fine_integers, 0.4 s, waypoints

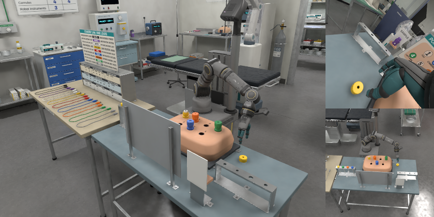R 313 477 126, -1 5 -100, 100 8 -1, 36, tips 13 6 105, 13 73 105, 6 36 62. Base. Camera 1272 984 757, -60 -69 -40, -74 67 -4
31275,47699,12590,-21011,-22783,-484,3641,1320,553,10460,1275,7265,10523,569,3642,6182,0,0,0

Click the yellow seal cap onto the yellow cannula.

31011,48586,3736,-22124,-22256,-54,3685,1292,478,10457,1271,7269,10521,570,3643,6193,-5,-19,1
